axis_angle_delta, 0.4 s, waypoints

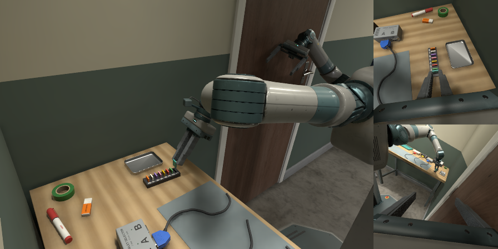R 542 -32 1135, -20 86 -48, 89 36 28, 128. L 321 645 907, -3 53 -85, 100 8 1, 19. Camera -292 967 1409, 77 -44 -46, -47 -88 4

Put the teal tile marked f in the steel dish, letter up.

right position: 0.0 0.0 0.0; rotation: 0.42 -0.90 -0.05 0.1
left position: 2.6 2.8 1.4; rotation: -0.42 -0.65 0.63 34.9; gripper: 1.3
